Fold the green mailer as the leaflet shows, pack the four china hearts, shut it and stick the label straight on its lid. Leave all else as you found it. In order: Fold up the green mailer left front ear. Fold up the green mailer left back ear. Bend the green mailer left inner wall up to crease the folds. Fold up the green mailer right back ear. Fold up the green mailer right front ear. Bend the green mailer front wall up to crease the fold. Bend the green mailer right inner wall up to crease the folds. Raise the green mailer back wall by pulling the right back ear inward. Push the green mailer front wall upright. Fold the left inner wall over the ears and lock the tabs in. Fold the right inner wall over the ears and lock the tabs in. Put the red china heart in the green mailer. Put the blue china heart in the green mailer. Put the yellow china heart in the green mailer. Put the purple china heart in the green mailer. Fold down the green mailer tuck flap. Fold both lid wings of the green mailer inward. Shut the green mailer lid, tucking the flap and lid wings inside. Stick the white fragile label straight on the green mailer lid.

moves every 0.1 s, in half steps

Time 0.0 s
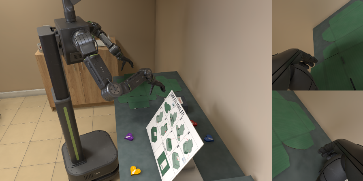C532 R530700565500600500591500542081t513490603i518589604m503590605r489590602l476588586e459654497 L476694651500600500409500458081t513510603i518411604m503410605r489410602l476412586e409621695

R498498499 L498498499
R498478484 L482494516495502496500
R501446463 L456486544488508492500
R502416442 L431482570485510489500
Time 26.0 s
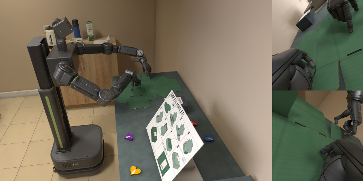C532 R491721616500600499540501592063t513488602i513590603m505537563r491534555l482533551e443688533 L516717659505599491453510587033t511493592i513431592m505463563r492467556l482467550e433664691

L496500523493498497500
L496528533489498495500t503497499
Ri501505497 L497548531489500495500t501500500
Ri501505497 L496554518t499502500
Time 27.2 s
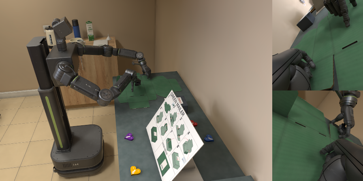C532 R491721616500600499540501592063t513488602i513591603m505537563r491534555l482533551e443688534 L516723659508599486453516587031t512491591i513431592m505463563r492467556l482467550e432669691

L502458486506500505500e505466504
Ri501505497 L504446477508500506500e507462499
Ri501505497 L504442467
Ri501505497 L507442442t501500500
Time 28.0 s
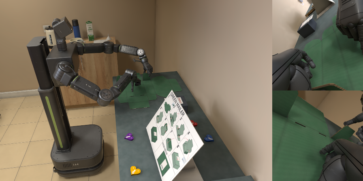C532 R491721616500600499540501592063t513488602i513591603m505537563r491534555l482533551e443688534 L518709644505599491452511587032t513491591i513431592m505463563r492467556l482467550e436660686

L511550413
Ri501505498 L507552440e515522447
L506544463
L501528483
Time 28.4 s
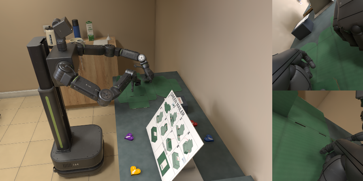C532 R491721616500600499540501592063t513488602i513591603m505537563r491534555l482533551e443688534 L519717629505599491452510587031t513491591i513431592m505463563r492467556l482467550e439664676

Ri501503498 L501516494
hold
Ri501502499
Ri501502499
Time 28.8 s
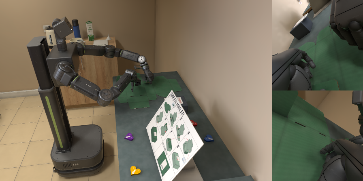C532 R491721616500600499540501592063t513488602i513591603m505537563r491534555l482533551e443688534 L519719628505599491452511587031t513491591i513431592m505463563r492467556l482467550e439665676

hold
hold
Ri500502499
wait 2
L499480517
L497460536t501501500
L493448558
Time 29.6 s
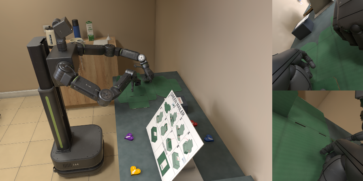C532 R491721616500600499540501592063t513488602i513591603m505537563r491534555l482533551e443688534 L519715632505599491452511587031t513491591i513431592m505463563r492467556l482467550e439663678

Ri501502499 L492446571
L494440563t499500500
L490432551
Rt500505501 L472438558495502498500e469468569
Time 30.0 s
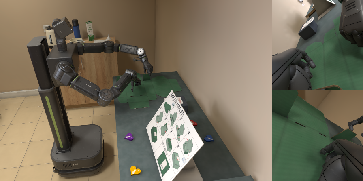C532 R491721616500600499540501592063t513488602i513591603m505537563r491534555l482533551e443688534 L518705641505599491452511587031t513491591i513431592m505463563r492467556l482467550e436659686

L448454577491502496500
L427476599485502493500
L418494608484502493500
L418512610484504493500
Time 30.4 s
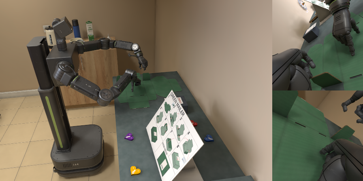C532 R491721616500600499540501592063t512488602i513591603m505537563r491534555l482533551e443688534 L507701656510598483454519586031t513491591i513431592m505463563r492467556l482467550e426657704

L418526608484504493500e405530589
L421542603484504493500e407530574
Rt501505501 L423554602483502494500
L428566597485502493500
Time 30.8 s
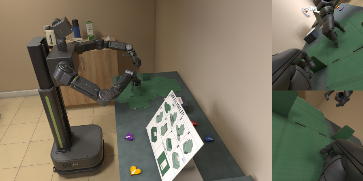C532 R491721616500600499540501592063t512488602i513591603m505537563r491534555l482533551e442688534 L494707673514596474456529585031t513491591i513431592m505463563r492467556l482467550e410662717

L434576589485502493500
L452590557482502492500
L473598525480502491500
L492576503484500493500
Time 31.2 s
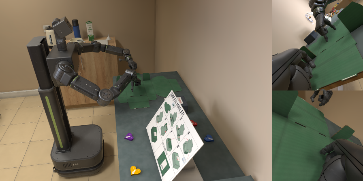C532 R491721616500600499540501592063t512488602i513591603m505537563r491534555l482533551e442688534 L486721682518592464459540582031t513491591i513431592m505463563r492467556l482467550e401670721

L500544496491500496500
hold
hold
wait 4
L501500498
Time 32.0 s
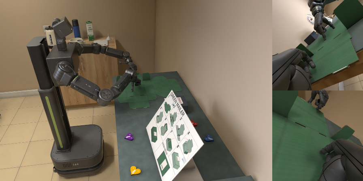C532 R491721616500600499540501592063t513488602i513591603m505537563r491534555l482533551e443688534 L487724681519590462459543581031t513491591i513431592m505463563r492467556l482467550e401674720

hold
Rt502505501i502502499
L501500498
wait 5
Ri501502499
L501502494
L505508480
L508510468
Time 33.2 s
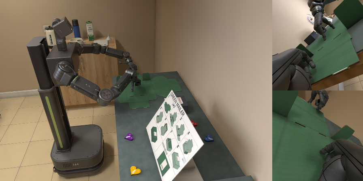C532 R491721616500600499540501592063t513488602i513591603m505537563r491534555l482533551e443688534 L487724680519591462459543581031t513491591i513431592m505463563r492467556l482467550e401674720

L508508462
L506502468502500501500
L503494479505500502500
L502476486511500505500
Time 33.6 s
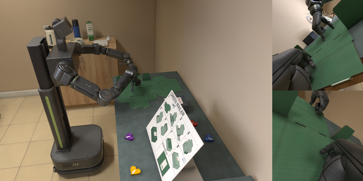C532 R491721616500600499540501592063t513488602i513591603m505537563r491534555l482533551e443688534 L488725675519591463459542581031t513491591i513431592m505463563r492467556l482467550e402675719

L503448484519500511500
L505428474527500514500
L507430459534500517500e530432501
Ri500503499 L509438456534500517500e538430493
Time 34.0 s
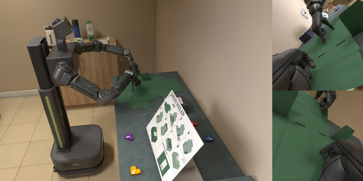C532 R491721616500600499540501592063t513488602i513590603m505537563r491534555l482533551e443688534 L488716672512596475457528586032t512491591i513431592m505463563r492467556l482467550e405667720

L508442462532500517500e535436490
L506438463523500513500
Ri501501499 L507430455515500507500t501498499
L508424438
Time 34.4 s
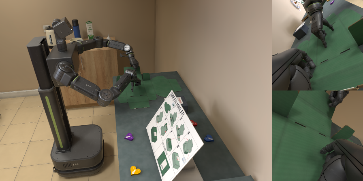C532 R491721616500600499539501592064t513488602i513592603m505537563r491534555l482533551e443689534 L489706666505599490455512589032t512492591i513431592m505463563r492467556l482467550e410657718

L511422417t501498499
Rt502505501i501499501 L512428405
Rt503505501 L513442394
Ri501498501 L512460396e549474460
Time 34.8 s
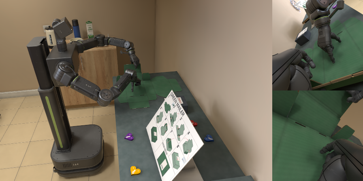C532 R491721616500600499540501592064t513488602i513592603m505537563r491534555l482533551e443689534 L490694652505599491455510589030t513490591i513431592m505463563r492467556l482467550e416652714

Ri501498501 L512474406e545480459
Ri501497501 L508486429t500501500e535486467
L504494458t499501500e521490479
Ri500496502 L502500481e508498493
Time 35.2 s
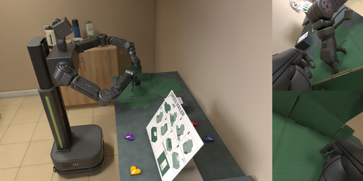C532 R491721616500600499539501592064t513488602i513592602m505537563r491534555l482533551e443688534 L492691639505599491455510589031t513491591i513431592m505463563r492467556l482467550e422649708

Le504500495
Ri500495502
Ri501494502
hold
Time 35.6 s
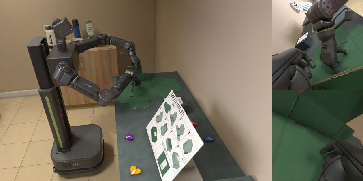C532 R491721616500600499539501592064t513488602i513591603m505537563r491534555l482533551e443688534 L492691639505599490455511589031t512491591i513431592m505463563r492467556l482467550e422649708

Ri501493503
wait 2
Rt503506501i501492503
R497518497t501509504 L499502506t500502502i499497503
R497494497t500513500i500490502 L497506540t502509509i500491510
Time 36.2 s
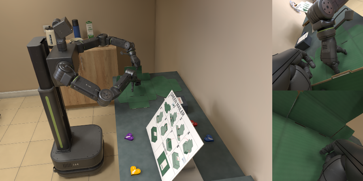C532 R491721616500600500539500592063t513488602i513590603m505537563r491534555l482533551e443689534 L492691639505599490455511589033t512492592i512429594m505463563r492467556l482467550e422649708

R501468492t500520493i500487497 L491514577t501514513i500486513
R523448469503498499500t500519490 L486526608t499517508i500488508
R548438443505494498500t500510490i500490491 L481534619t499511503i501494502e446518546
R568444417508492497500t500503494i500496494 L481522614t503505500i501496499
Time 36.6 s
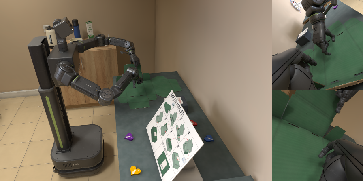C532 R496714610501600501538499592035t513508593i513574598m505537563r491534555l482533551e444686531 L490695656505599490455511589058t512510603i513416605m505463563r492467556l482467550e415652715

R579456404508490497500t500502497i500496494 L484502594502500501500t501501500
R585472398508490497500t500501500i500498499 L487478529511492500500
R586486396508490497500t500508500i501492499m500500498r500500499l500500498 L488468457520486500500t498500500
R586504396508490497500t500500499i500498497m500500499r501500500l500500499 L494486401520482500500
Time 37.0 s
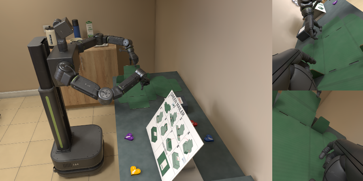C532 R510710595501600506533494594027t513512592i513568595m505537562r491534555l482533550e445681527 L488693660505600496451506587061t513511603i513411604m505463563r492467556l482467550e410651718

R586518396508490497500t500503499i500497499 L503514376511480500500
R585536400506490496500t499496499i499502497m500500501r500500501l500500501 L513544374501482503500e564498446
R578546410506492496500 L517560376494486504500e566512442
R550558442503494497500t500497500 L513570379494490504500e567516434
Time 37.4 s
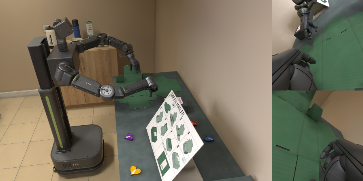C532 R522714580502599510528490596030t512510591i513569591m505537562r492533556l482533550e447678530 L490698643504600499444503583061t513510603i513411604m505463563r492467556l482467550e420649711

R523562473i500501500 L509572379496492505500
R504550495 L505572377500494504500
L503568383505496504500
L499568414
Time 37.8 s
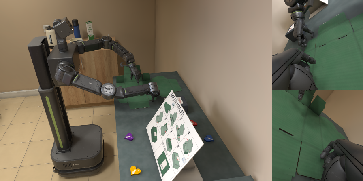C532 R526723577503599511526489596032t513509591i513570591m505537563r492534556l482533550e449677535 L492710623501600499440501580061t513510603i513411604m505463563r492467556l482467550e430652698

L497566453
L497570483500500500500
L497568497e505534485
L497550501
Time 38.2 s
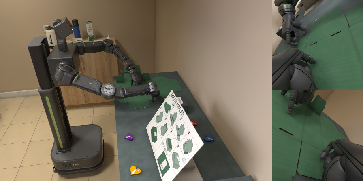C532 R526723577503599510526489596032t513509591i513570591m505537563r492534556l482533550e449677536 L492721617500600500440500580062t513512603i513411604m505463563r492467556l482467550e433658692

L499528502
hold
R501502503 L498526504t501498501
Li500501500
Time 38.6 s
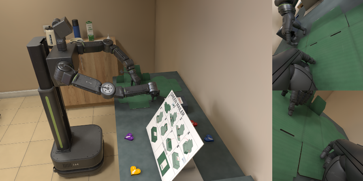C532 R525723577503599510526489596032t513509591i513570591m505537563r492534556l482533550e449677536 L492721617501600500440501580063t512512602i513411604m505463563r492467556l482467550e434658692

Lt501497501
R501504503
R501510507 Lt502496502
R500512515 Li501501501
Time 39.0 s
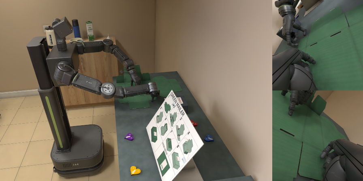C532 R525723577503599510526489596032t513509591i513570591m505537563r492534556l482533550e449677537 L492721617501600499440501580063t512513602i512410603m505463563r492467556l482467550e434658692

R498508523 Lt502495502
R498506523 Lt502495502
R498506519
R499504513t501502500 Lt502494502
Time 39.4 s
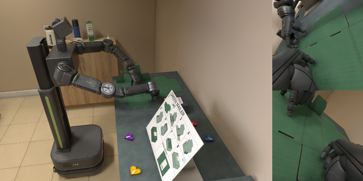C532 R525723579503599510527490596034t511507591i513570591m505537563r492534556l482533550e449677538 L492721616501600500440501580063t512512602i512411604m505463563r492467556l482467550e434658692

R499500508 Lt503494502
R499492508 Lt503493502
R499482508t503504499
R500472511t503505499 Lt503492503
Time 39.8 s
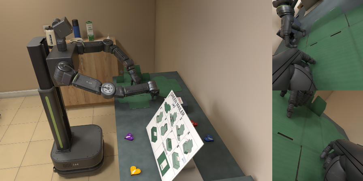C532 R525722580503599510526490596034t511506592i513570591m505537563r492534556l482533550e449677537 L492721617501600500440501580063t512513602i513411604m505463563r492467556l482467550e434658692

R500464515t503505498 Li501501500
R500460520t503506498 Lt503491503
R497460525t503506497 Lt503491503
R498472514502500501500t504507497
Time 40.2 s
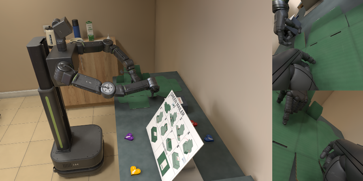C532 R525715581503599510526490596033t511507592i513570591m505537563r492534556l482533550e449676536 L492721617501600500440501580063t512512603i512410603m505463563r492467556l482467550e433658692

R502488490507500499500 Lt504490503
R503516473510500498500 Li502502501
R505542469512500497500t503503498 Li502503501
R504554477510500498500t500499500 Lt503490503i501505502
